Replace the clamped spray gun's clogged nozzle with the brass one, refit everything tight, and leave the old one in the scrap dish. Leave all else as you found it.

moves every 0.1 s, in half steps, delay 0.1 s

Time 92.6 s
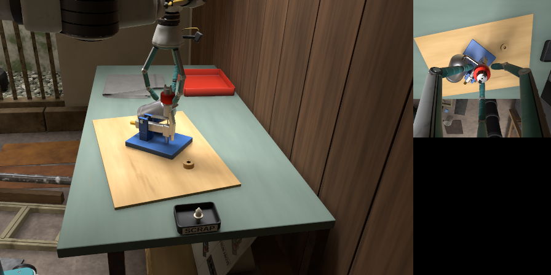C527 R479594496500600500479500402051t500468699i527516700m472516700e453522411

R496498501500344500500
R498498502500346500500
R498498502500346500500
R498498502500346500500
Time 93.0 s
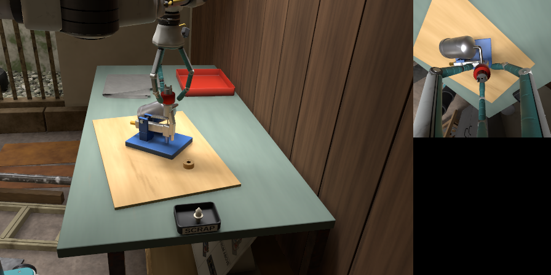C527 R479594496500600500558500419051t500468699i527516700m472516700e453522411

R498498502500344500500
R496498501502344500500
R496498501502344500500
R498498500500352500500t500503500i497498500m503498500
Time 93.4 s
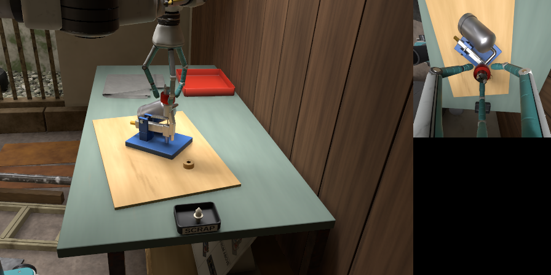C527 R479594496500600500599500488051t500468699i527516700m472516700e453521411

R498498500500390500500t500505500i495497500m505497500
R498498502500432500500
Rt500505500i496497500m505497500
R496498501500490500500t500504499i493496498m506496498
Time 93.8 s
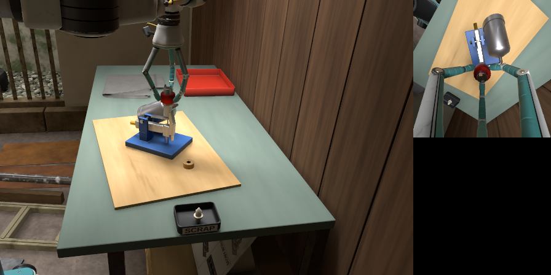C527 R479594496499600500590500544041t500473699i523514700m477514700e453521411

Rt500515495i481488493m519489493
R496498501500510500500t500522493i472483489m527484489
R498496502500548500500t500519494i475484490m525486491
R498496502500592500500m524486491
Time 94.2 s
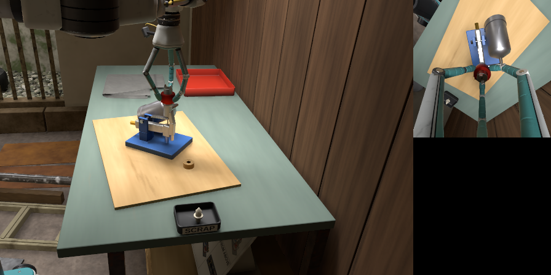C527 R479594496499600500590501544036t500476698i521513699m480512699e453521411

R498496502500626500500m523486491
R498496502500644500500
R498496502498650500500
R498496502498654500500
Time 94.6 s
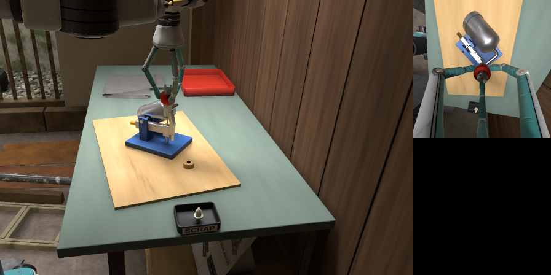C527 R479594496499600500598501481036t500476698i521512699m480512699e453522411

R498496502498654500500t500519494i474485490m524486491
R498496502500654498500
R498496502500654498500
R498496502500654500500
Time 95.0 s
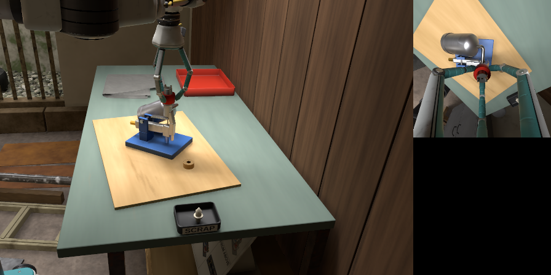C527 R478594496500600500554500416036t500476698i521513699m480512699e453522411

R498496502500656500500
R498496500500656500500
R498496500498654500500
R498496500498654500500
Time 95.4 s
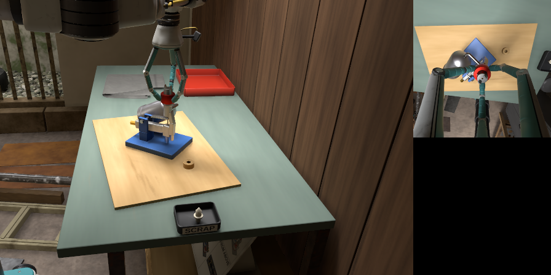C527 R478594496500600500474500403036t500476698i521513699m480512699e453522411

R498496500500654500500
R498496500500656500500
R498496500500654500500
R498496500500654500500
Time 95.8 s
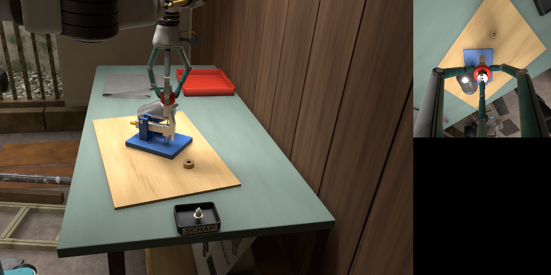C527 R479595496500600500411500453036t500476698i521513699m480512699e453523411

R498496500498654500500
R496496499498654500500
R496496499500656500500t500518495i475483490m525485490
R496496499500656500500
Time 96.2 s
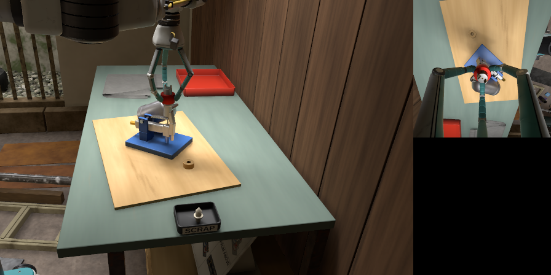C527 R479595496500600500406500533036t500476698i521513699m480512699e453524411

R496496499500654500500
R496496499500648500500t500514496i480487493m519489493
R496496499500612500500t500505499i493496498m506496498
R496496499500570500500t500499500i501500500m499500500
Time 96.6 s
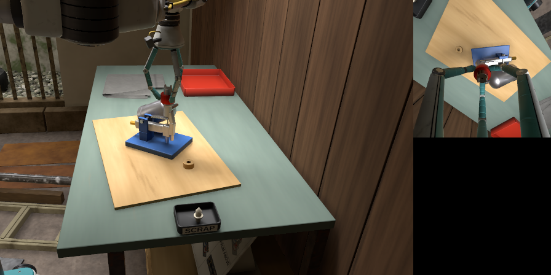C527 R479595496500600500459500591036t500476698i521513699m480513699e453524410

Rt500499500i501501500m499500500
Rt500498500i501500500m499500500
Rt500498500i501501500m499500500
Rt500496500i503502500m497501500
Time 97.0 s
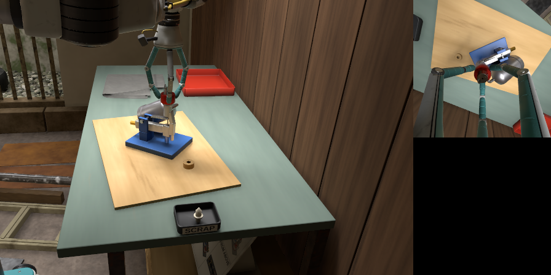C527 R479594496500600500479500598041t500474698i523514699m477514699e453525410

Rt500498500m497501500
Rt500499500
Rt500499501i502500500m498501500
Rt500498501
R497498504t500498501m498500500
Rm499500500
Rt500499500
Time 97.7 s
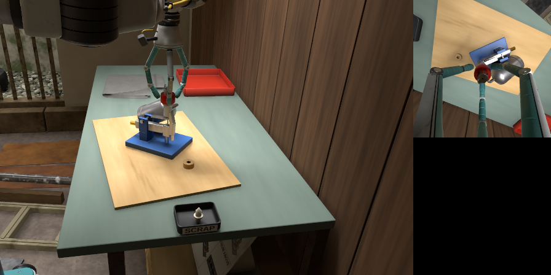C527 R479594496500600500479500598049t500469699i527516700m473516699e453525410

R495498503
hold
hold
R498498502500454500500
R498498502500408500500
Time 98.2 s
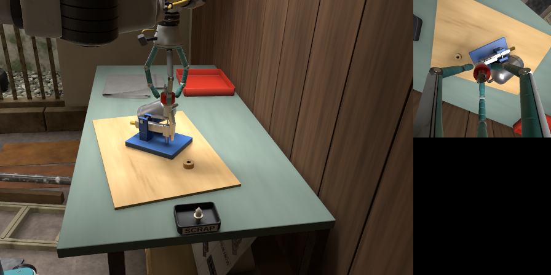C527 R478594496500600500479500598050t500468699i527516700m473516699e453525411

R498498502500370500500
R498498502500356500500
R496496501500350498500
R496496501500346498500
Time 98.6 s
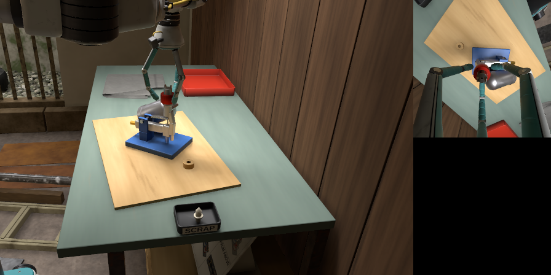C527 R479595496499600500431500572050t500468699i527516700m473516699e453524411

R496498499500346498500
R498498500500344500500
R498498502500346500500
R498498502500346500500
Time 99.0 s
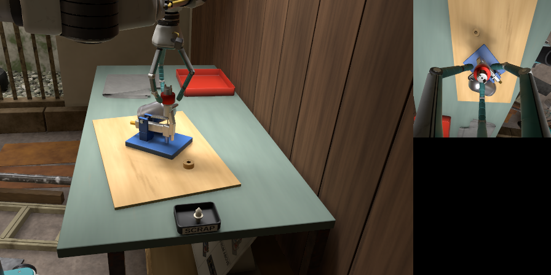C527 R478594496500600500400500498050t500468699i527516700m473516699e453523411

R496498501500346500500
R496498501500344500500
R498498502500344498500
R498498502500344498500
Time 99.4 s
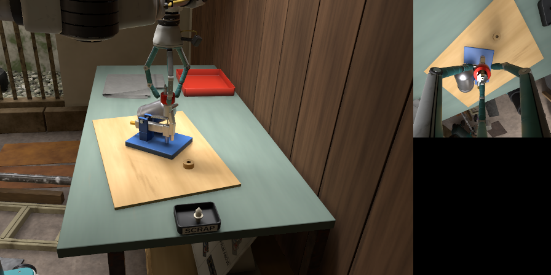C527 R478594496499600500433500425050t500468699i527516700m473516699e453523411

R498498502500346500500
R496498499500346500500
R496498501500346500500
R498498502500346500500
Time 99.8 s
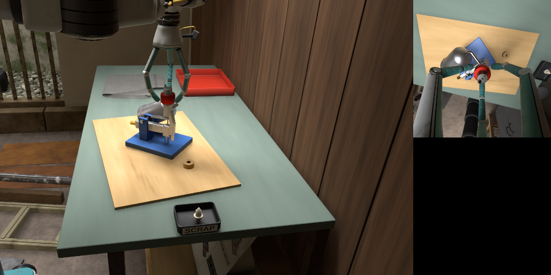C527 R479594496500600500510500401050t500468699i527516700m473516699e453522411

R498496502500344500500
R498496502500344500500
R498498502500344500500
R498498502500346500500
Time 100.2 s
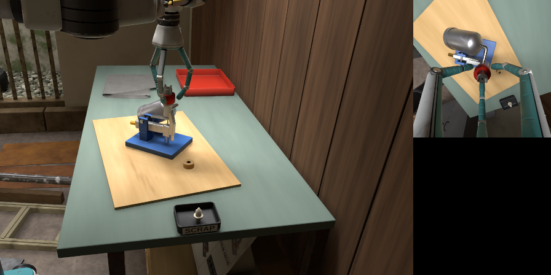C527 R479594496500600500580500440050t500468699i527516700m473516699e453522411

R498498502500346500500
R498498502500352500500t500503500i497499500m502499500
R496498501500388500500t500505500i496497500m504498500
R496498501500432500500t500505500i496497500
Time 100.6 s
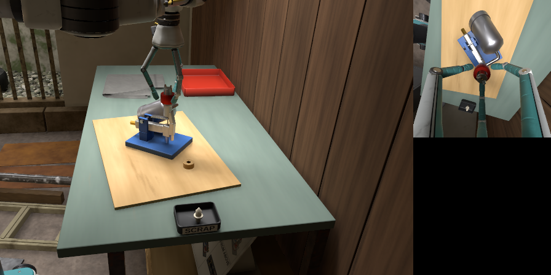C527 R479594496500600500598500518050t500469699i527516700m473516699e453521411

Rt500505500i496497500m504498500
R498498500500490500500t500503499i496498499m504498499
R498498502500500500500t500515496i481489494m519489494
R498498502500510500500t500524492i470483488m531482488
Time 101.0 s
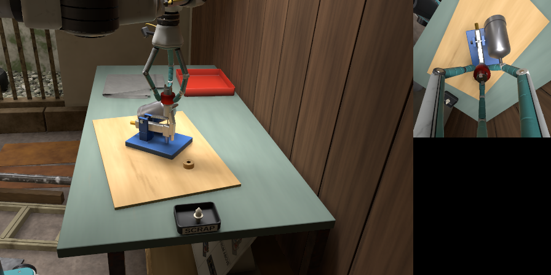C527 R478594496500600500589500546040t500474700i522513700m477514700e453521411

R498498502500548500500t500524492i470483488
R498498502500590500500t500522493i472485489m528484489
R498498502500626500500t500520494i473486490m526485490
R498496502500642500500t500519494i474487490m525485490
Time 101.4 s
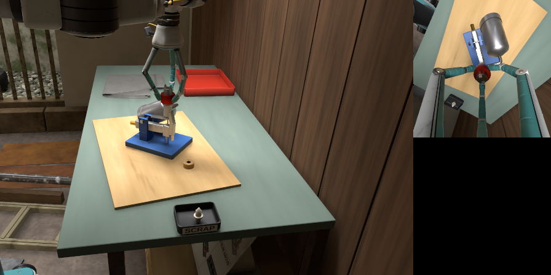C527 R478595496500600500596500528035t500477698i521511699m479513699e453521411

R498496502500650500500
R498498502500652500500m524485491
R498498502500652500500
R498498502500652500500
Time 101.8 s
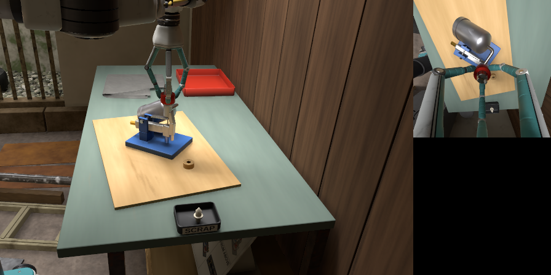C527 R479595496500600500588500453036t500476698i521511699m479513699e453522411

R496498501500652500500
R496496501500654500500
R496496501500654500500
R496498501500654500500
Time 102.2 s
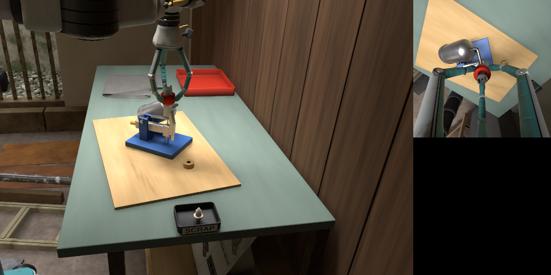C527 R479595496500600500526500403036t500477698i521511699m478513699e453522411

R496498501500652500500
R496498501500652500500
R496498501500652500500
R496498501500654500500
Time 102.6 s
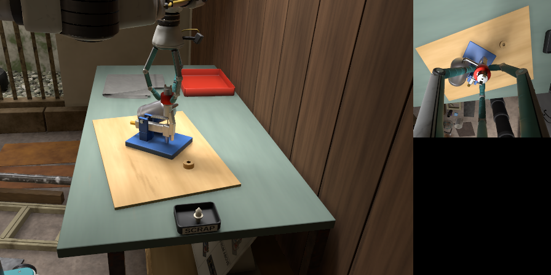C527 R479595496500600500448500415036t500477698i521511699m479513699e453523411

R496496501500654500500
R496496501500650500500i473488490m525485490
R496498501500638500500
R496498501500624500500
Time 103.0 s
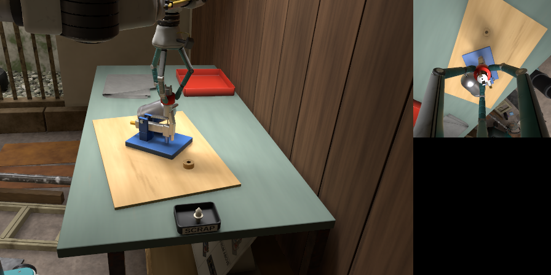C527 R479595496500600500402500480036t500477698i521511699m479513699e453523411

R495498503500606500500
R495498503500592500500
R495496503500578500500
R496496501500568500500
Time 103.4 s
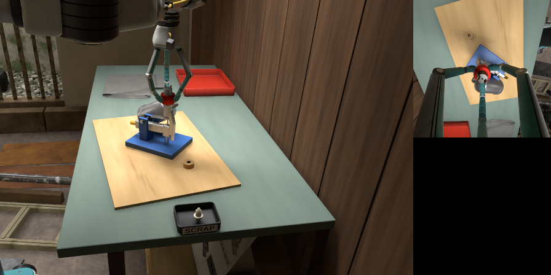C527 R479595496500600500408500540036t500476698i522510699m480514699e453524411

R496496501500560500500i470491489m523482490
R496496501500554500500i469492489m522481490
R496496501500548500500i468493489m521480491
R496496501500542500500
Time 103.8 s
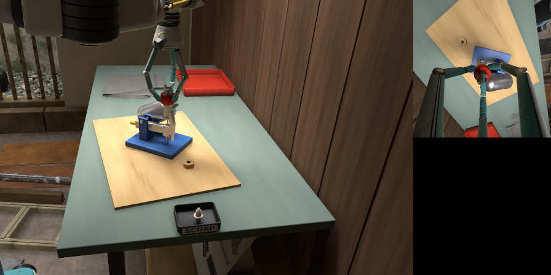C527 R479595496500600500427500568036t500476698i523509699m481515698e453524411

R496496501500530500500i468494489m521479490
Ri467495489m520477490
Ri467497489m519475490
hold
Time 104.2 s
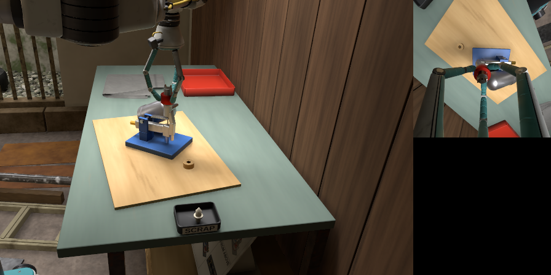C527 R479595496500600500440500580035t500476698i523507699m481516698e453524411

Ri467499489m520473490
R497496504
Rt500515496i478493493m518484493
Rt500505499i491500498m505493498
Rt500499500i500501500m499500500
Rt500499500i501502500m498500500
Rt500499500i501502500m498500500
Rt500499500i501502500m498501500
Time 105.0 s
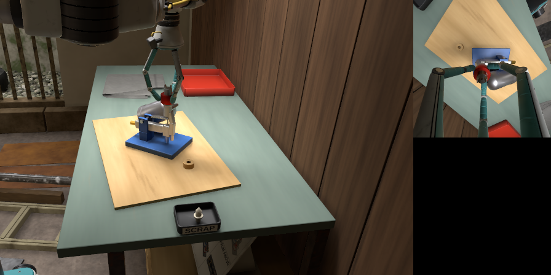C527 R478595496500600500441500581040t500474699i525508699m479517699e453524411

Rt500495500i505505500m495502500
Rt500491500i506507500m493502500
Ri505507500m493500500
Ri502505501
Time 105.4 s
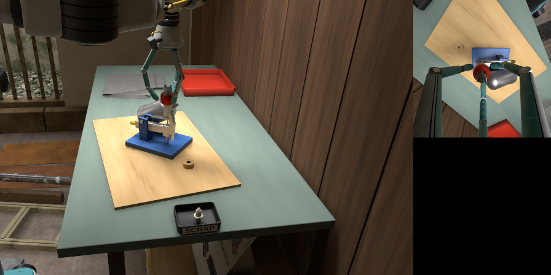C527 R478595496500600500441500581053t500467699i530514699m473519699e453524411

R498496500t500497501i502503501m496500501
R498486502t500494501i505504501m493503501
R498468502
R498434502m496502500
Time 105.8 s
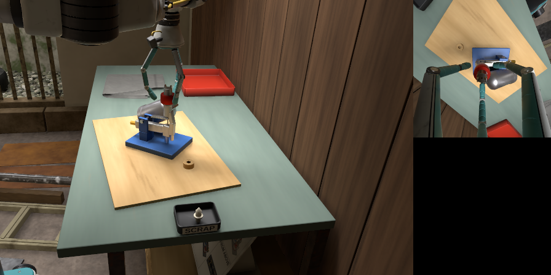C527 R479594496500600500441500581065t500460700i534519700m467520700e453524411

R496404499
R491378492
R487366483
R479370468
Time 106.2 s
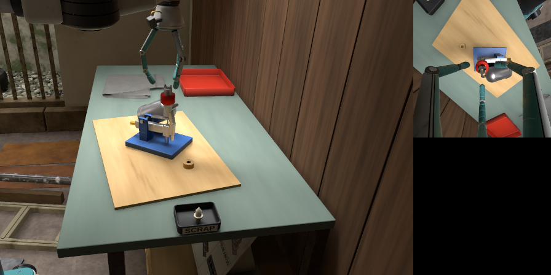C527 R478580496500600500441500581070t500459700i536520700m464521700e453518411

R473382455
R472410453
R475438459
R482466475
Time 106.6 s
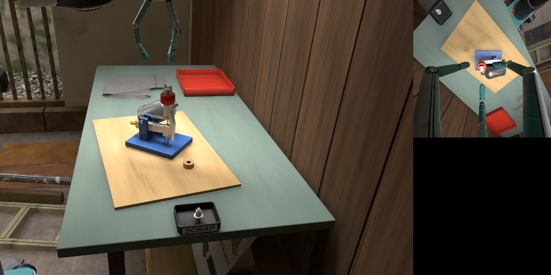C527 R475562489500600500441500581070t500459700i536520700m464521700e453509406

hold
hold
hold
hold
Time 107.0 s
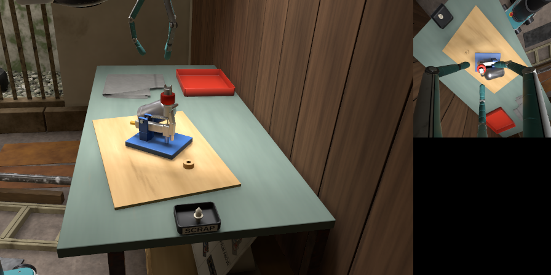C527 R474560487500600500441500581070t500459700i536520700m464521700e453507403

hold
hold
hold
hold
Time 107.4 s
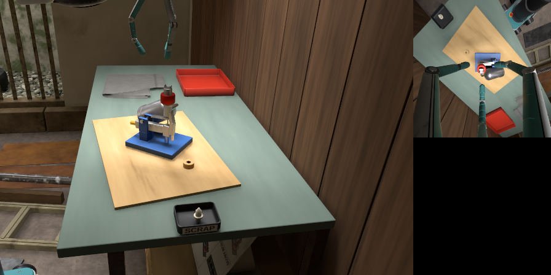C527 R474560487500600500441500581070t500459700i536520700m464521700e453507403

hold
hold
hold
hold
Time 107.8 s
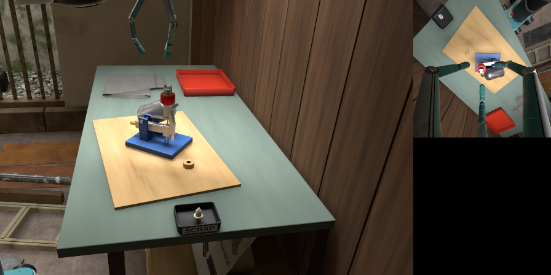C527 R474560487500600500441500581070t500459700i536520700m464521700e453507403

done
